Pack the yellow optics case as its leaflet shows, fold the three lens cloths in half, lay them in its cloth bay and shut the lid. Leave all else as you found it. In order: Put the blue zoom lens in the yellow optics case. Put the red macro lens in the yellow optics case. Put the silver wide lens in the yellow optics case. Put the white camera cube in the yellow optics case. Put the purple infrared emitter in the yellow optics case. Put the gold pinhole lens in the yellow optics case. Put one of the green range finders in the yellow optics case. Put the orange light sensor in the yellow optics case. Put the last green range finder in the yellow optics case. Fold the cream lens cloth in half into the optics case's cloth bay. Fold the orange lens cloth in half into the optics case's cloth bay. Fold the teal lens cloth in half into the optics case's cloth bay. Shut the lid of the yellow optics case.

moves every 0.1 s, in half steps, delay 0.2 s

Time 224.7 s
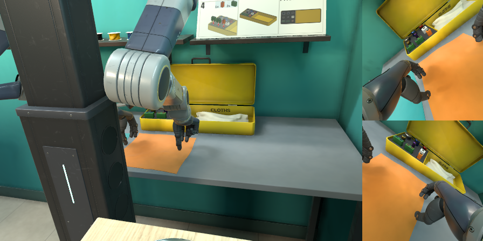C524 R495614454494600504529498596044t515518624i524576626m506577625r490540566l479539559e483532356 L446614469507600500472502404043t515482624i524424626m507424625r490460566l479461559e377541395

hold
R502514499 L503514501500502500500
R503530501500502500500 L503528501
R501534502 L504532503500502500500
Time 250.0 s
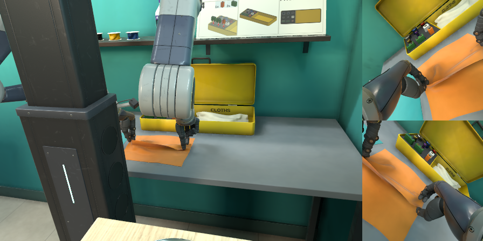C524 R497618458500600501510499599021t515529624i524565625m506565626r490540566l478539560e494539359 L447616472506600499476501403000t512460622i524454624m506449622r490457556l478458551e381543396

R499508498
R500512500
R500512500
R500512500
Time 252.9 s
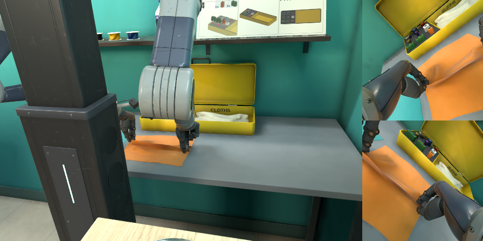C524 R497622458500600501510499599002t515532624i524549625m506549626r490540566l478539560e494540361 L447616472506600499476501403000t512460622i524454624m506449622r490457556l478458551e381543396

Rt502519494i498494497m499492496
Rr500500497l501500497
R502502499r500500497
Rl500500498
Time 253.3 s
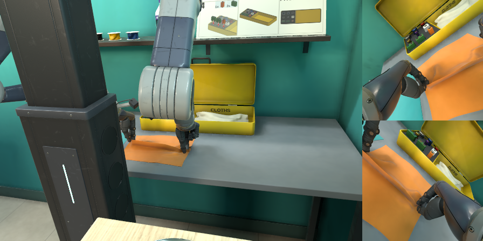C524 R497622458500600501510499599000t514533624i522546624m506548625r490540563l479539557e494540361 L447616471507600499476501403000t512460622i524454624m506449622r490457556l478458551e381543396

Rr500500497l500500498
Rl500500498
R500500500500502500500r500501497l500501498
R500498500l500501498 L500498500502500499500
R500494500501502502500t503519494 L500494500
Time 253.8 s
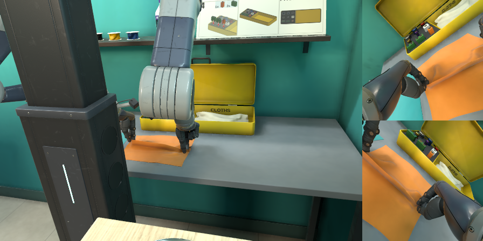C524 R497622458500600501510499599000t514533624i522546624m506548625r490540559l479539554e494540361 L447616472507600499476501403000t512460622i524454624m506449622r490457556l478458551e381543396

R500488500501504502500r499501499l500501499 L500492500
R500484500502504503500l500501499 L500492500
R501482502502504503500r500501499 L500490500
R501480502502506503500r500501499 L502488499
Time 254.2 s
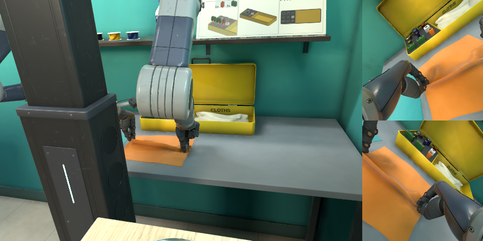C524 R497621458499600501512499599000t514534624i522546624m506548625r490541557l479541552e493539360 L447615472507600500476502403000t512460622i524454624m506449622r490457556l478458551e381543396

R501480502501506502500 L502488499
R501480502499506503500r500501499 L500490500
R501480502500506504500 L499490498501502497500
R501480502502506503500 L499490498
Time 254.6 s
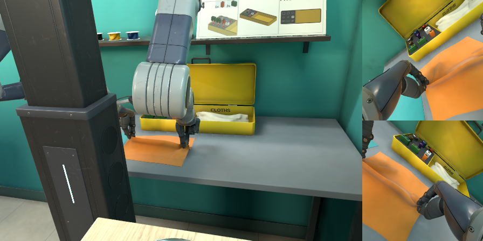C524 R497617458497600502516498599000t514534624i522546624m506548625r490542556l478541551e491538359 L447613472507600500476502403000t512460622i524454624m506449622r490457556l478458551e380542395

R500480500502506503500 L500490500500500500500
R500482500501506502500 L500490500
R501484502501506502500 L500490500
R501488502 L500494500
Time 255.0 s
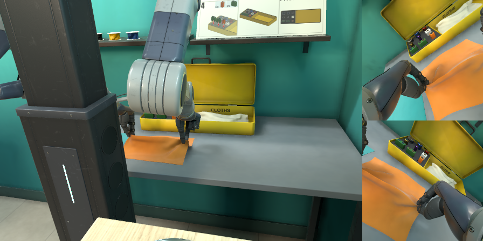C524 R497612459494600503521498598000t514534624i522546624m506548625r490543556l478541551e490536358 L447610471508600500475502403000t512460622i524454624m506449622r490457556l478458551e379542395

R500492500501502502500 L500496500
R500496500
hold
hold
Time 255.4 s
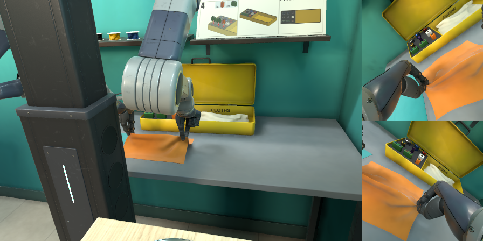C524 R497609459493600504524498597000t514534624i522546624m506548625r490543556l478541551e488535357 L447609471508600500476502403000t512460622i524454624m506449622r490457556l478458551e379541395

R500494500 L501494502
R501488502 L501486502
R501478502 L503478501502500499500
R501470502 L503470501
R502462503 L502462503
